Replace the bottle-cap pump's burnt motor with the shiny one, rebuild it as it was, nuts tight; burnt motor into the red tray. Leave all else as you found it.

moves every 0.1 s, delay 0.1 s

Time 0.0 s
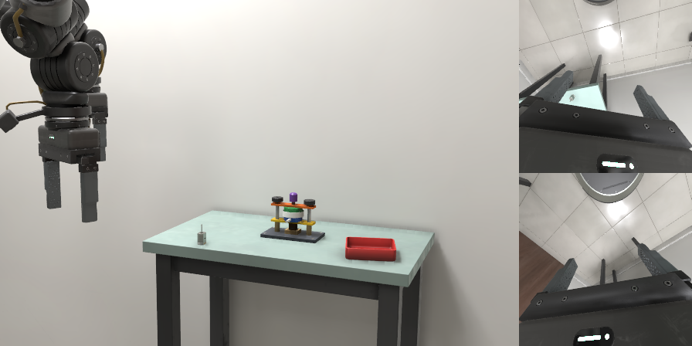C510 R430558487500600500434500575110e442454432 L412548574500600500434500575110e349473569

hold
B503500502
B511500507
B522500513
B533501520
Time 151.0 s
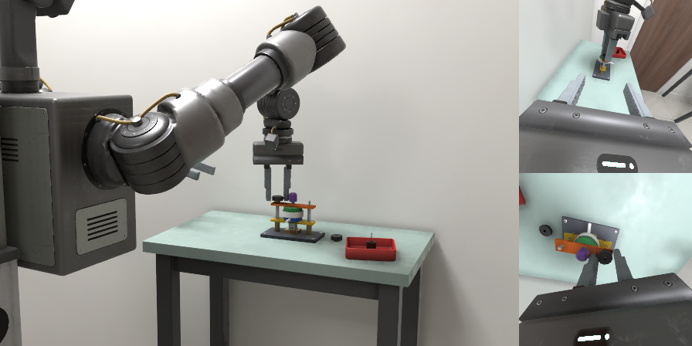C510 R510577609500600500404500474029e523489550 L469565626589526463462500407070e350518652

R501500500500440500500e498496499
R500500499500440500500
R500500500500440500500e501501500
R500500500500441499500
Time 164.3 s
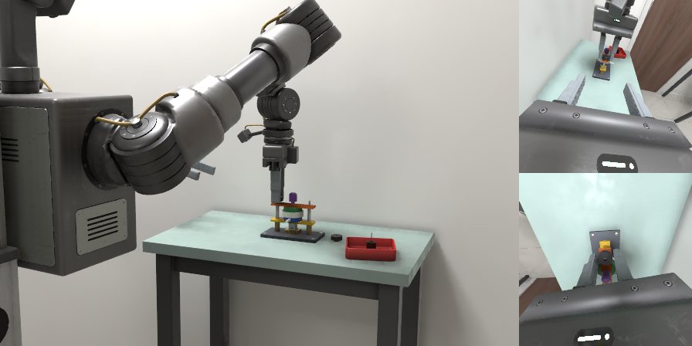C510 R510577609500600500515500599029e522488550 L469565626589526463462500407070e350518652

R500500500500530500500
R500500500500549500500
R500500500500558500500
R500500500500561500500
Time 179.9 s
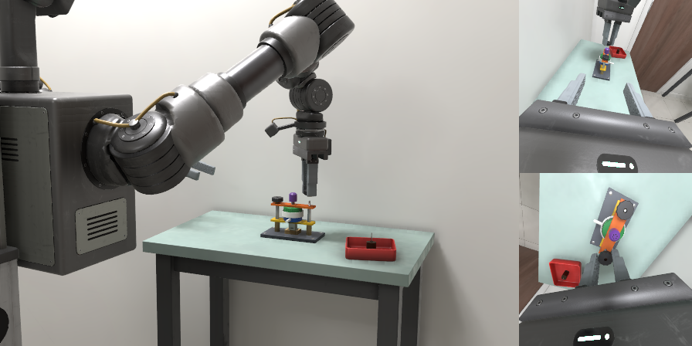C510 R528573602500600500475500597024e526485541 L469565626589526463462500407070e350518653

hold
R499500500500500500500
hold
R500504499
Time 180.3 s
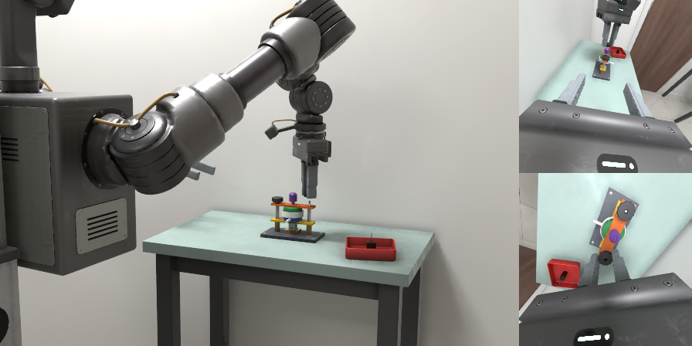C510 R528574602500600500475500597024e526485541 L469565626589526463462500407070e350518653

R500507499
R500508500
R500508500
hold
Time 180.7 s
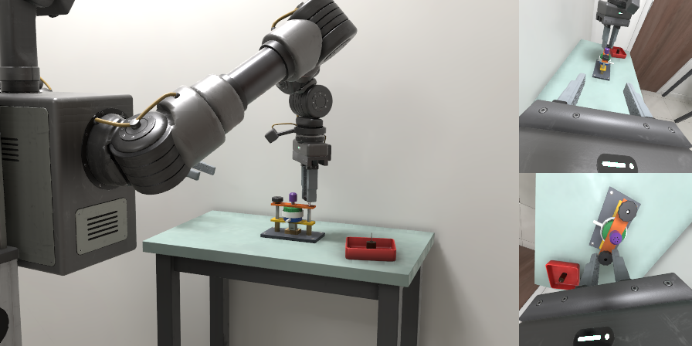C510 R528576601500600500476500597024e527487541 L469565626589526463462500407070e350518653

hold
R500501500
hold
hold
R500501500500505500500
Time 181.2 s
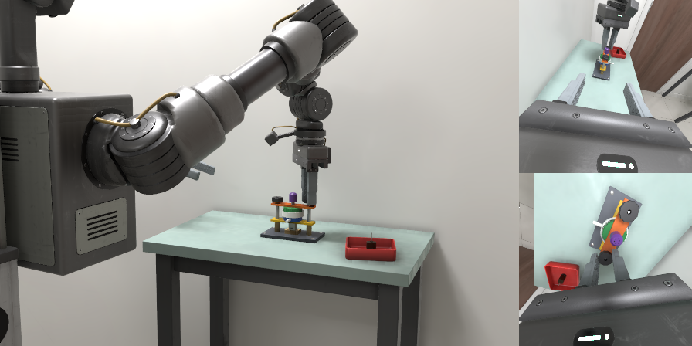C510 R528577601500600500476500597024e527487541 L469565626589526463462500407070e350518653

R500501500500513500500e506509499
R499501500500531500500
R499501501500549500500
R499501501501557500500
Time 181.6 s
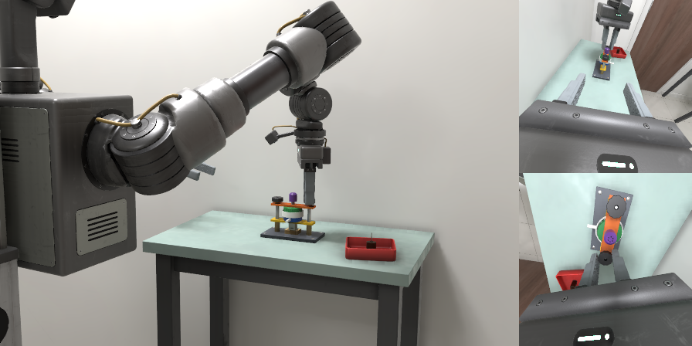C510 R528577601500600499519501598024e530490542 L469565626589526463462500407070e350518652

R500501501501559500500e505507499
R500501501501559500500
R500501501501560500500
R500501501501559500500e504506500
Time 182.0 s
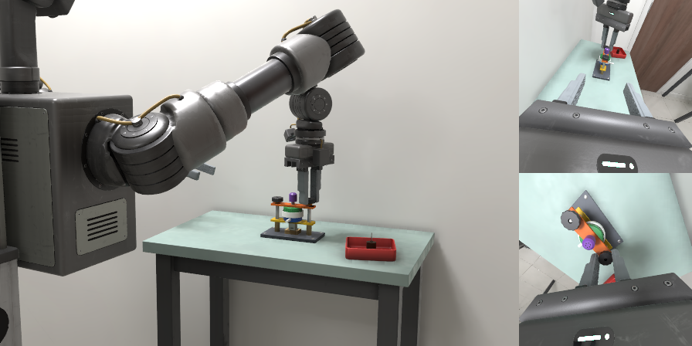C510 R528577602500600500587500549024e532494542 L469565626589526463462500407070e350518652

R500501501501560500500e499498500
R500501501501559500500
R500501501500559500500e500500500
R500501501500559500500e500499500
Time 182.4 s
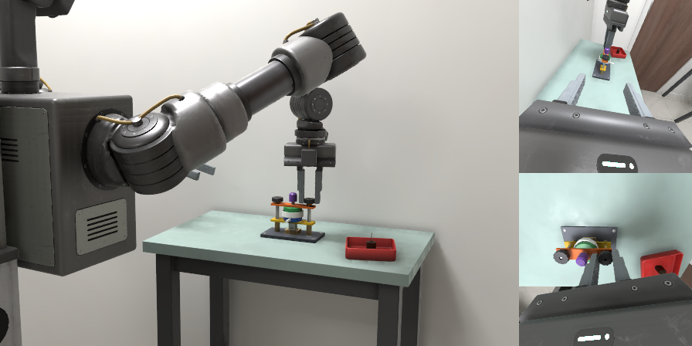C510 R528577602500600500593500464024e532494542 L469565626589526463462500407070e350518652

R500501501501560500500e501500499
R500501500501559500500e500500499
R500501500500559500500
R500501500500559500500e500500500
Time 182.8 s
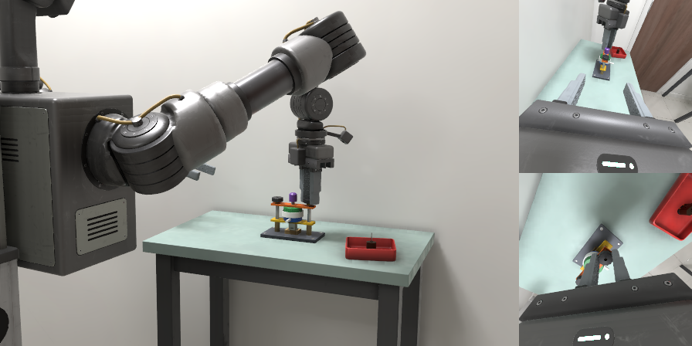C510 R528577601500600500531499405024e532494542 L469565626589526463462500407070e350518652

R500501500501559500500
R500501500501559500500e500499499
R500501500501560500500
R500501500500559500500e501500499
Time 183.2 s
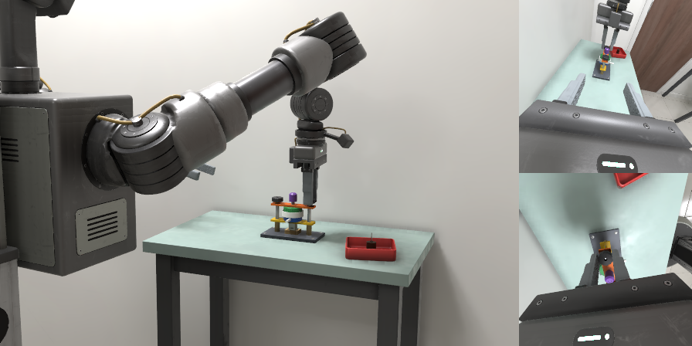C510 R528577601500600500447500415024e532494541 L469565626589526463462500407070e350518652

R500501500501559500500e500498499
R500501500501559500500
R500501500500559500500e500500499
R499501500500560500500
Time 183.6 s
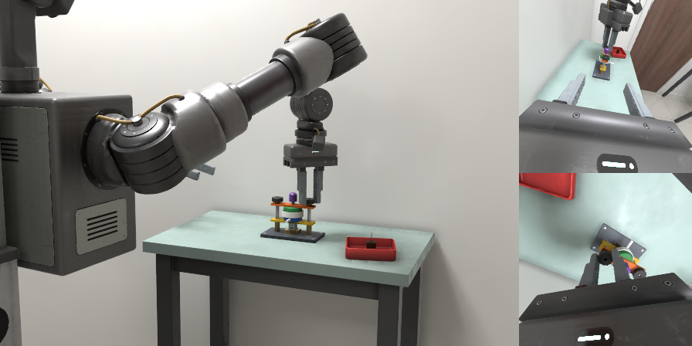C510 R528577601500600500403500476024e532494541 L469565626589526463462500407070e350518652

R499501500500557500500e499498499
R500501500500547500500
R500501500500534500500e501501500
R500501500501519500500
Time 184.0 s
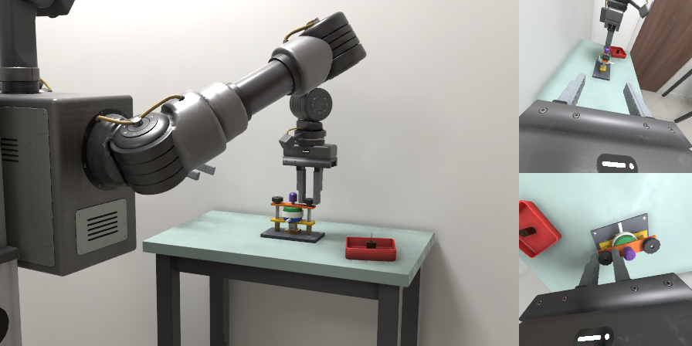C510 R528577601500600499415500553024e532494541 L469565626589526463462500407070e350518652

hold
hold
hold
R500500501500495500510
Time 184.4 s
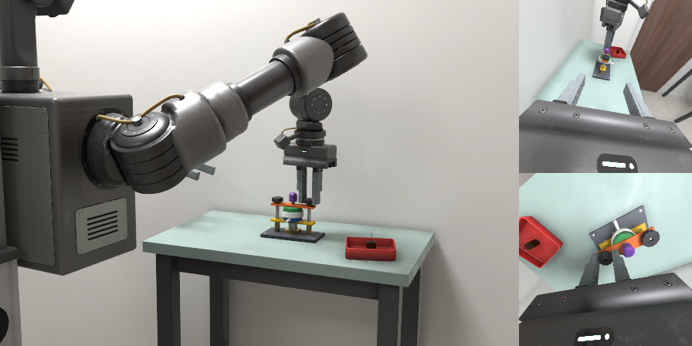C510 R528577601500600500419500559024e532494541 L469565626589526463462500407070e350518653

R500500501500487500505
R500500502500468500500
R500499501500449500500e494490500
R500499500500442500500
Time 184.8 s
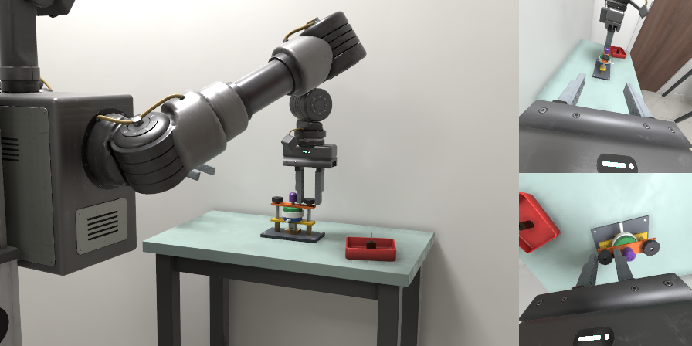C510 R528577602500600500402500518029e531492542 L469565626589526463462500407070e350518653

R500499499500440500500
R500500499500440500500
R501500500500440500500e498497500
R500499500500440500500e501502501
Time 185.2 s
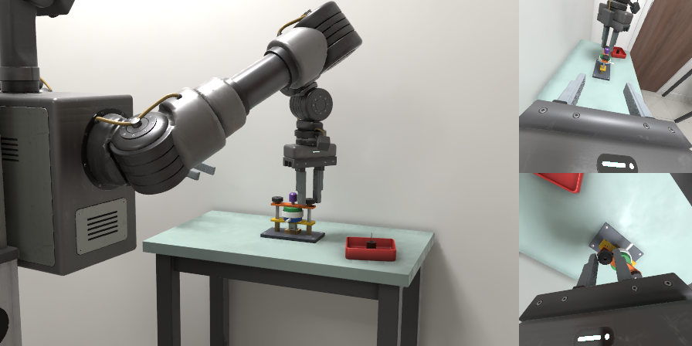C510 R528577601500600500425500434029e529489541 L469565626589526463462500407070e350518653

R500500500500441500500
R500500500500441500500e500501501
R500499500500440499500
R500500500500440499500e501502500
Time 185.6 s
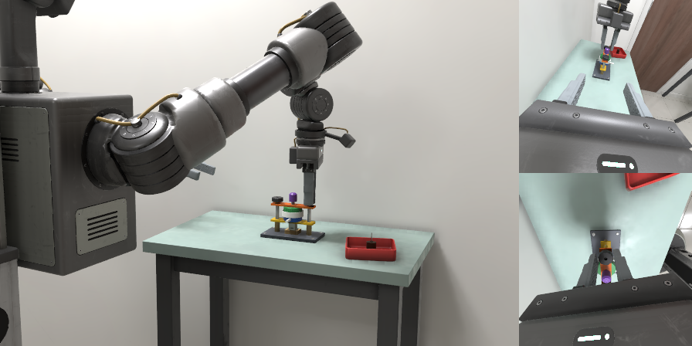C510 R528577602500600500503500400029e529490541 L469565626589526463462500407070e350518652

R500500500500440500500
R500500500500440500500e501501500
R500499500500439500500
R500500500500440500500e501502500
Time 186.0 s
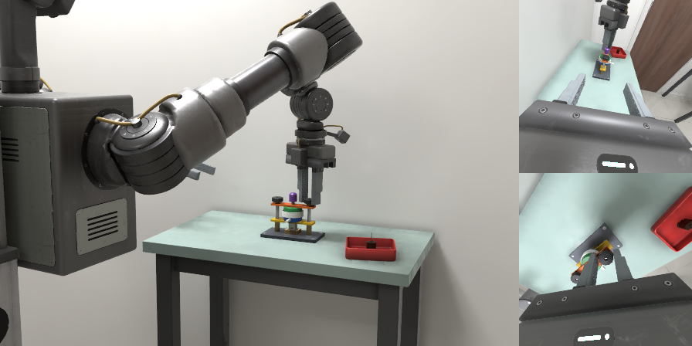C510 R528577602500600500580500440029e529489541 L469565626589526463462500407070e350518652

R500500500500440500500
R500500500500440500500e502502500
R499499500500441500500
R500500499500441500500e500500500
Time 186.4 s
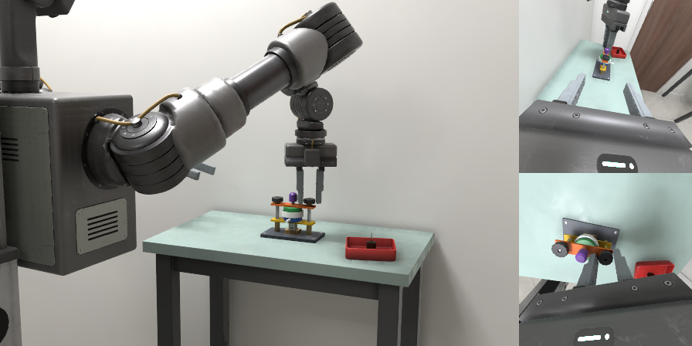C510 R528577602500600500599500514029e530490541 L469564626589526463462500407070e350518652

R500500499500440499500
R500500500500440500500e501502500
R500499500500441500500
R500501500500452500500
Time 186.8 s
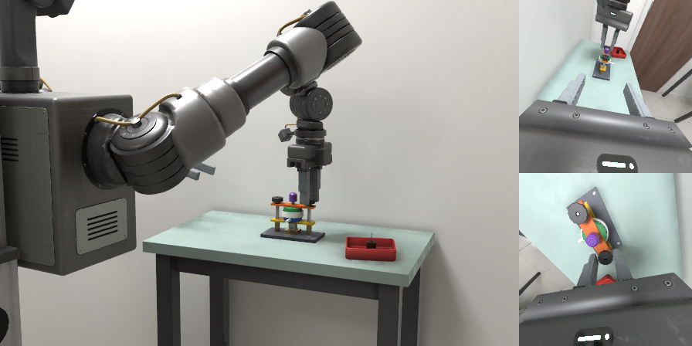C510 R528577601500600500543500590029e529490541 L469565626589526463462500407070e350518652

R500500500500466500485
R499500500500486500500
R500499500500506500500
R500499500500530500500
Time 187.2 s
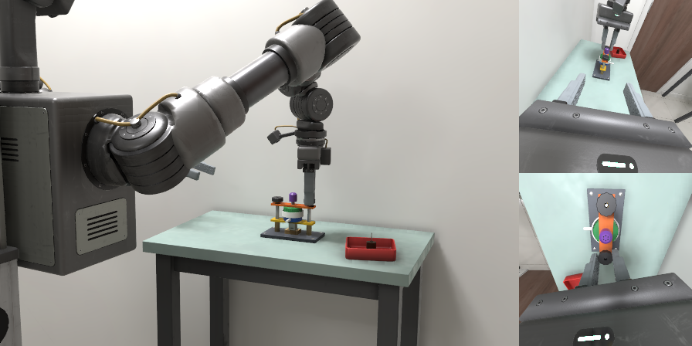C510 R528577601500600500516500599024e529488541 L469565626589526463462500407070e350518653

R500500500500550500500
R500500501500559500500
R500499501500561500500
R500499501500560500500
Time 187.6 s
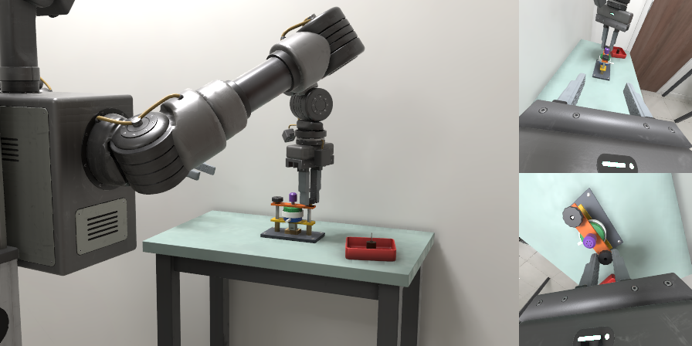C510 R528577601500600500584500554024e531493541 L469565626589526463462500407070e350518653

R500500501500560500500e501501499
R500499501501560500500
R500499501501560500500e500498499
R500499501501560500500
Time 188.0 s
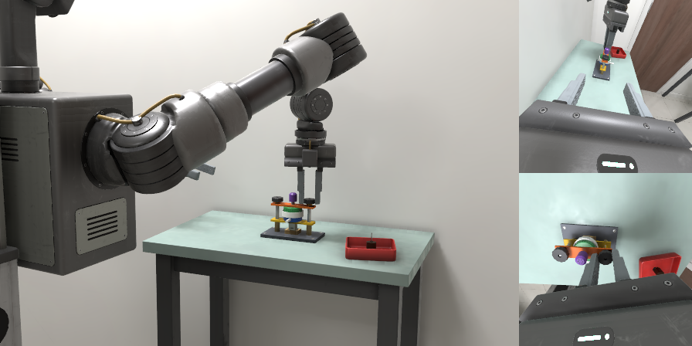C510 R528577601500600500595500469024e532494541 L469565626589526463462500407070e350518653

R500500501501560500500e499498499
R500500501500560500500
R500500501500560500500e499498500
R500500501501560500500e499497499
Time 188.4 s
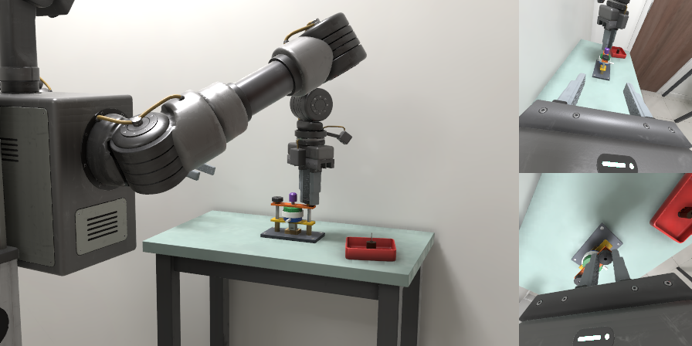C510 R528577601500600500535500406024e532494541 L469564626589526463462500407070e350518653

R500500501500560500500
R500500501500560500500e500500500
R500500501500560500500
R500500501500559500500e499498500
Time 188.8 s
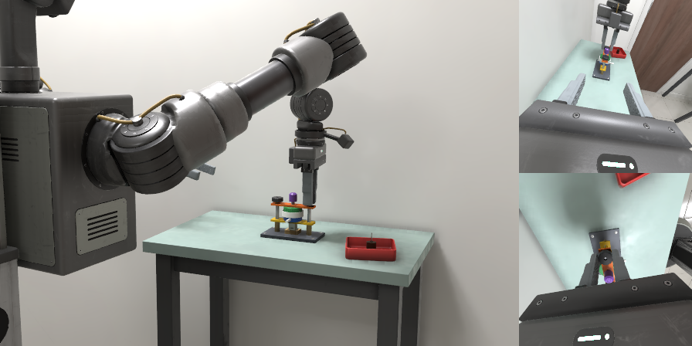C510 R528577601500600500449500414024e532494542 L469564626589526463462500407070e350518653

R500499501500560500500
R500499501500559500500e499498499
R500500501500560500500e499498499
R500499501500561500500e499499500
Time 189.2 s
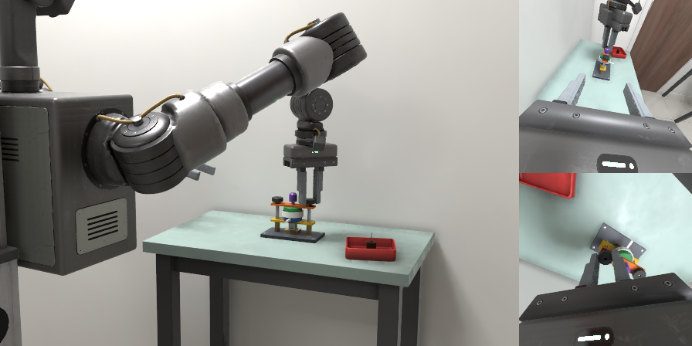C510 R528577601500600500401500486024e532494542 L469565626589526463462500407070e350518653

R500499501500558500500e500499499
R500499501500548499500
R500499501500535499500
R500499501500519500500
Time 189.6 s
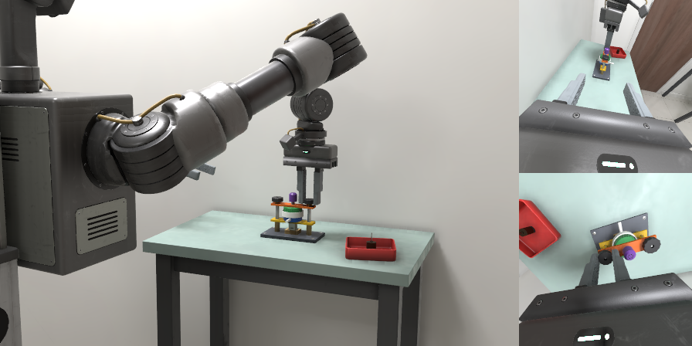C510 R528577601500600500416500554024e532495542 L469565626589526463462500407070e350518653

hold
hold
R500499501500495500510
R500499501500487499505
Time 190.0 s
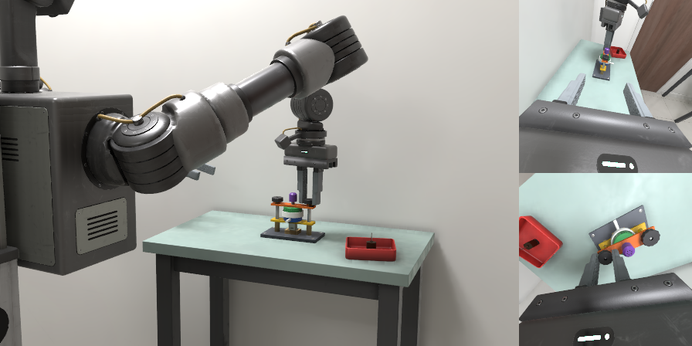C510 R528577601499600500418500557026e532495542 L469565626589526463462500407070e350518653

R500500500500468499500e496492499
R499500499500450500500
R499499499500441500500
R500500500500440500500e494490500
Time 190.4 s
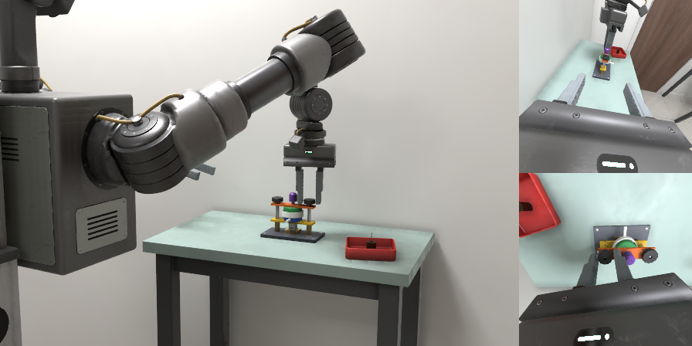C510 R528577602500600500400500495029e531492541 L469565626589526463462500407070e350518653

R501500500500441500500e496494500
R500500500500441500500
R500500500500440500500e499499500
R500499500500439500500
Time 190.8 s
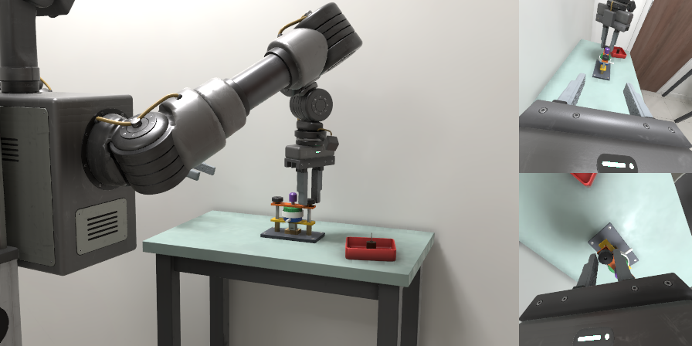C510 R528577602500600500440500420029e529490541 L469565626589526463462500407070e350518653

R500499500500439500500e501501500
R500500500500440500500
R500501499500441500500e501501500
R500500500500440499500e501501500
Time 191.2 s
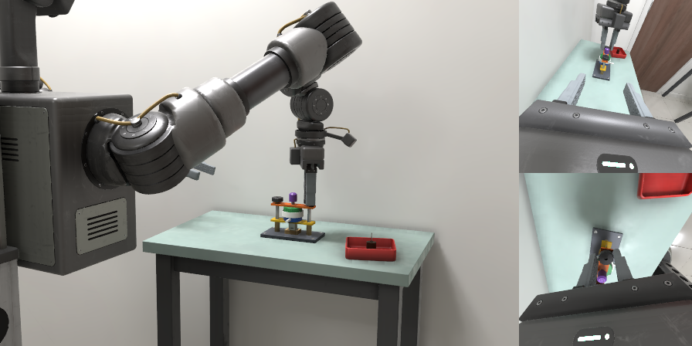C510 R528577602500600500525500403029e529490541 L469565626589526463462500407070e350518653

R500499500500439499500e501502500
R500499500500439500500
R500500500500441500500e500500499
R500500500500441500500e501502500
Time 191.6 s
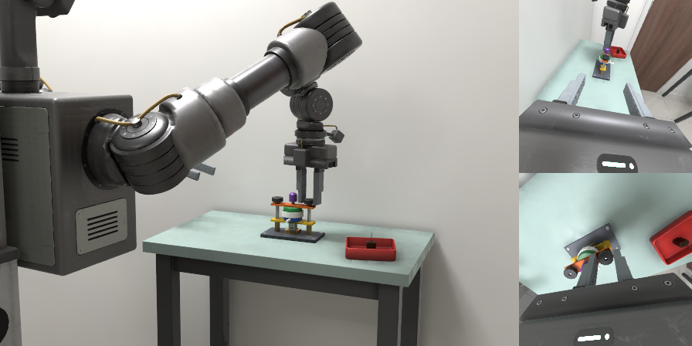C510 R528577602500600500591500459029e529490541 L469565626589526463462500407070e350518653

R500500499500440500500
R500500500500440500500e500500500
R499499500500440500500
R500500500500440500500e501501500
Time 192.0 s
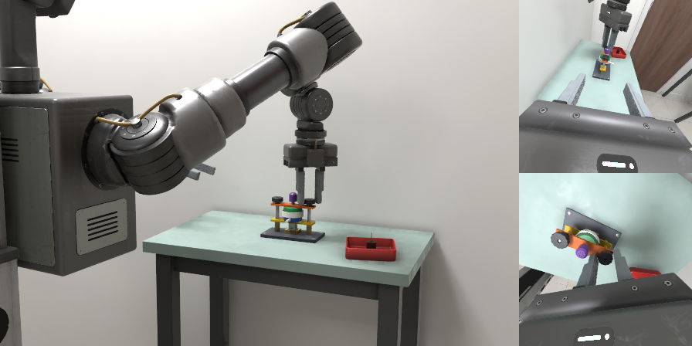C510 R528577602500600500589500546029e529490541 L469565626589526463462500407070e350518652

R500500500500440500500
R500500500500442500500e501502501
R500499500500452500500
R500500499500466500485
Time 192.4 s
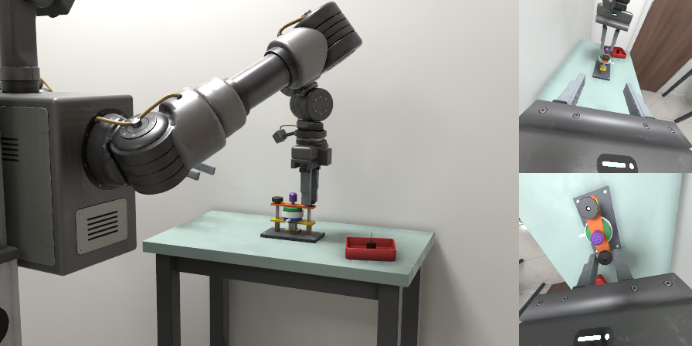C510 R528577602500600500527500596029e529490541 L469565626589526463462500407070e350518653

R500500500500486500500
R499500500500506500500
R500500501500531500500
R500500501500550500500
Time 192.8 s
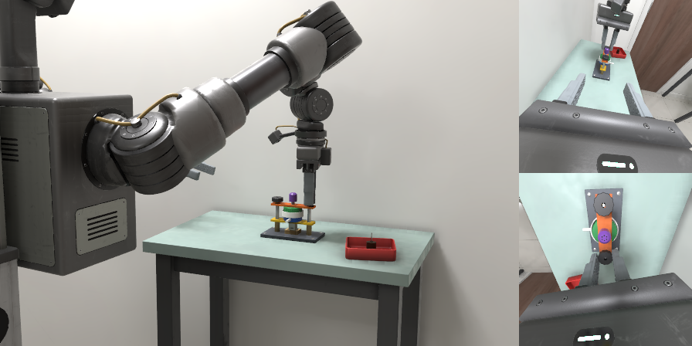C510 R528577601500600500534500594024e530490541 L469565626589526463462500407070e350518652

R500500501500558500500
R500500501500561500500
R500500501500561500500e502504500
R500500501500560500500e500500500
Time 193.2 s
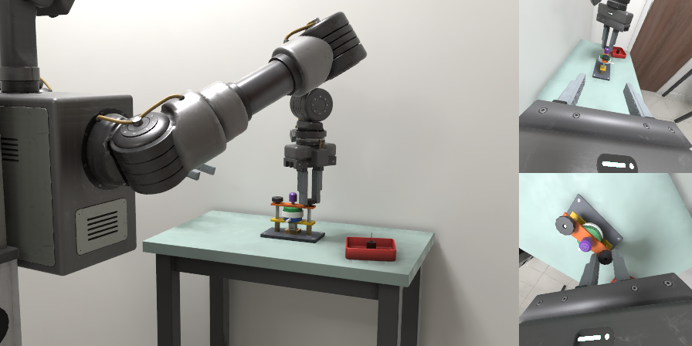C510 R528577601500600500594500535024e532494541 L469565626589526463462500407070e350518653

R500500501500561500500e500500500
R500500501500561500500e500500500
R500500501501560500500
R500500501501560500500e500499499
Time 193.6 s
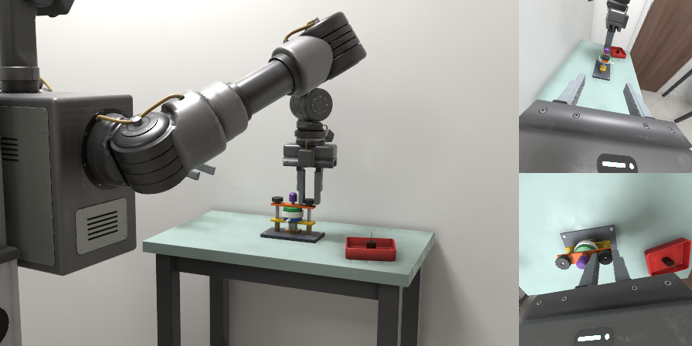C510 R528577601500600500586500449024e532494541 L469565626589526463462500407070e350518653

R500500501501562500500
R500500501500561500500e498497500
R500500501500560500500
R500500501501560500500e499498499
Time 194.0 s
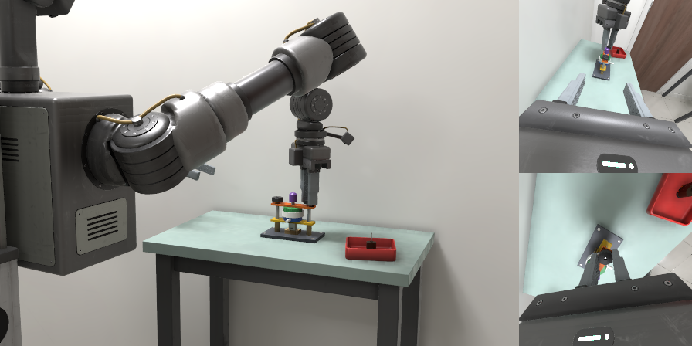C510 R528577601500600500525500403024e532494542 L469565626589526463462500407070e350518653

R500500501501561500500
R500500501500561500500e500499500
R500500501501559500500e500498500
R500500501501559500500e500499499
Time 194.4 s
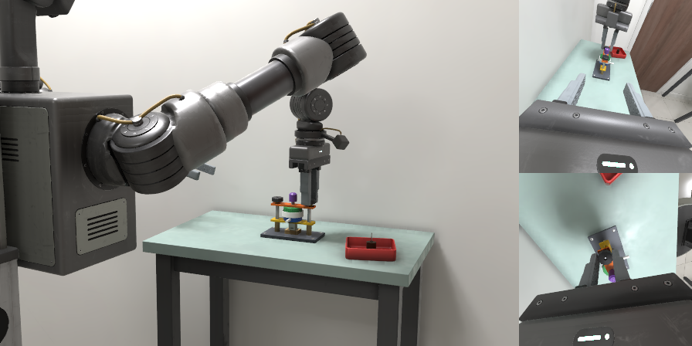C510 R528577601500600500440500420024e532494542 L469564626589526463462500407070e350518652

R500500500500560500500e500500499
R500500500500560500500
R500500500501560500500e501500499
R500500500501558500500
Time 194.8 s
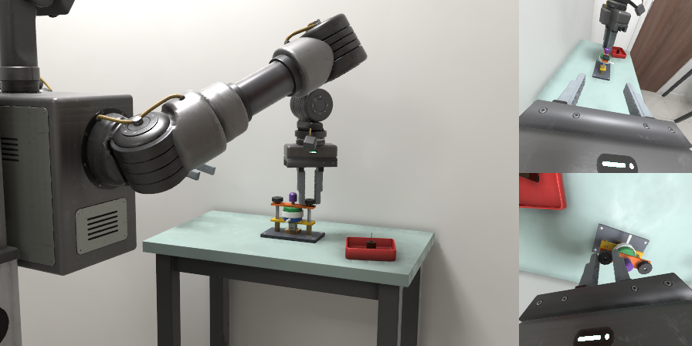C510 R528577601500600500400500497024e532494542 L469565626589526463462500407070e350518653

R500500500500548500500e501502500
R500500500500535500500
R500500501500519500500
R500500500500507500500
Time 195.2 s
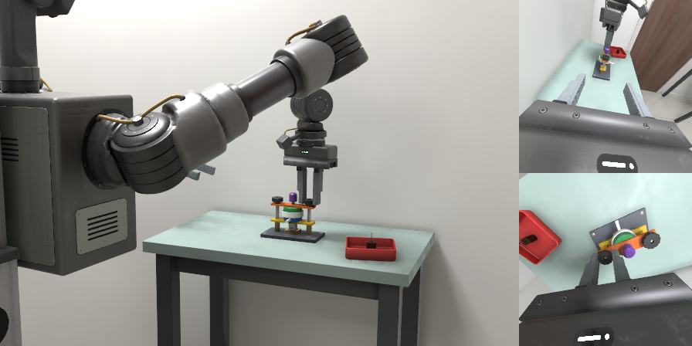C510 R528577601500600500418500558024e533495541 L469565626589526463462500407070e350518653

hold
hold
R500500500500495500510
R500500500500487500505
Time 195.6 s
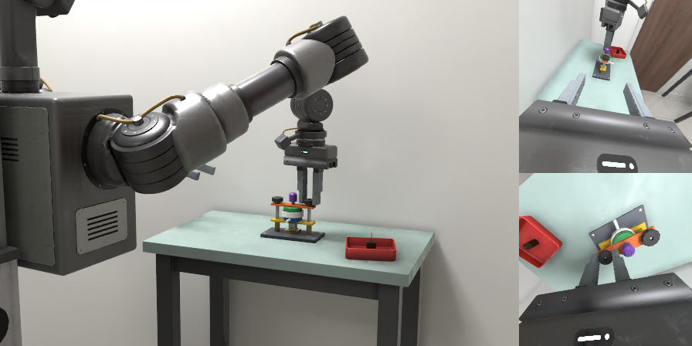C510 R528577601500600500418500557024e533495541 L469565626589526463462500407070e350518653

R500500500500468500500
R500500500500450500500e495491500
R500500500500442499500
R499499500500440499500
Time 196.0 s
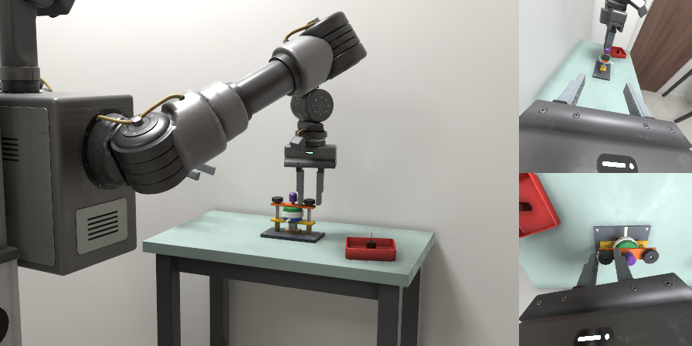C510 R528578602500600500400500496029e531492541 L469565626589526463462500407070e350518653

R499499500500440500500
R500499500500440500500
R501500500500439500500
R500500500500439500500e500501500
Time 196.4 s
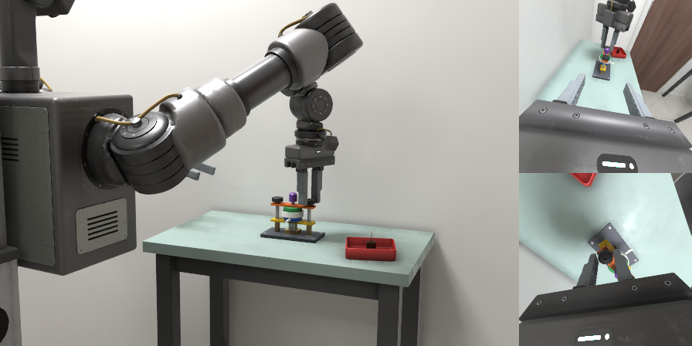C510 R528578601500600500441500419029e529489541 L469565626589526463462500407070e350518653

R500500500500440500500
R500500500500440500500e501502500
R500499500500441499500
R500500500500441499500e501501500
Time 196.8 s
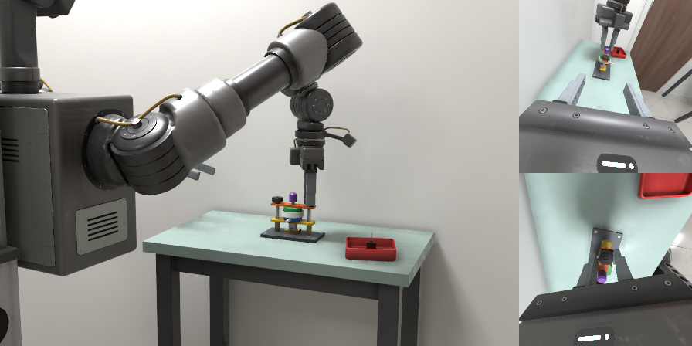C510 R528578602500600500525500403029e529490541 L469565626589526463462500407070e350518652

R500500500500439500500
R500500500500440500500e502502500
R500500500500440500500
R500500499500440500500e501502500
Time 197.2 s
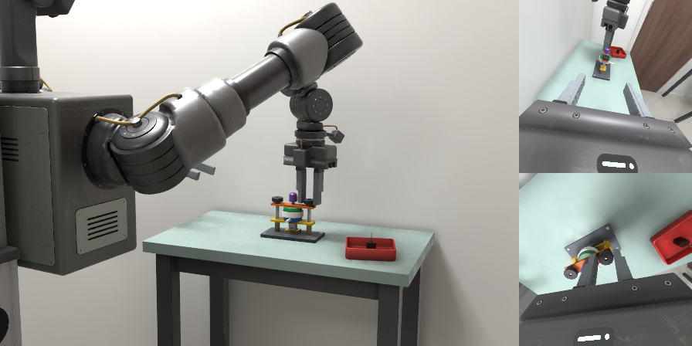C510 R528578602500600500591500459029e530490541 L469565626589526463462500407070e350518653

R500499499500439500500
R500500500500440500500e500500500
R500500500500441500500
R500500500500440500500e501501500
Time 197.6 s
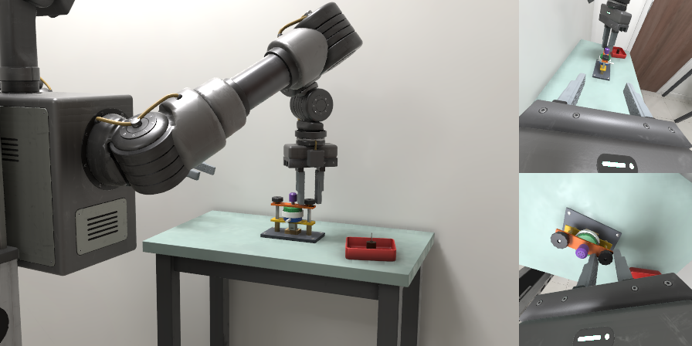C510 R528578601500600500589500545029e529490541 L469565626589526463462500407070e350518653

R499499500500439500500
R500500500500442500500e501502500
R500500500500452500500e502504500
R500500500500466500485
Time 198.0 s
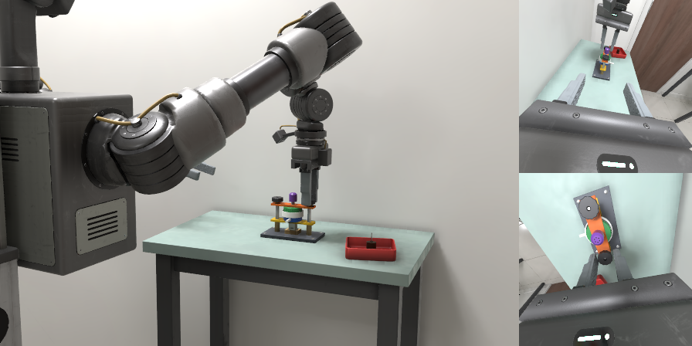C510 R528577602500600500527500596029e530490541 L469565626589526463462500407070e350518653

R500500500500486500500
R500500500500506500500
R500500500500531500500
R500500501500550500500
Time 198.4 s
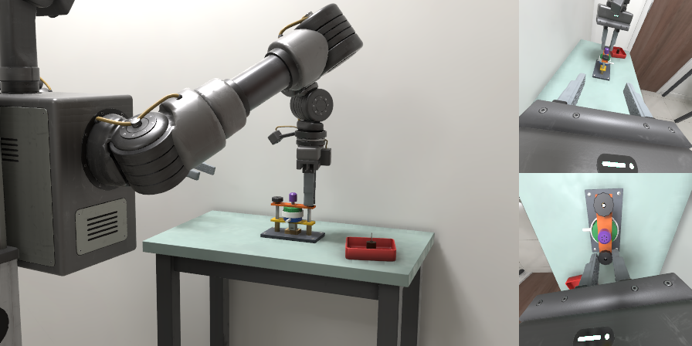C510 R528578601500600500533500594024e530491541 L469565626589526463462500407070e350518652

R500500500500559500500
R500500500500561500500e504506500
R500500500500561500500e500500500
R500500501500560500500
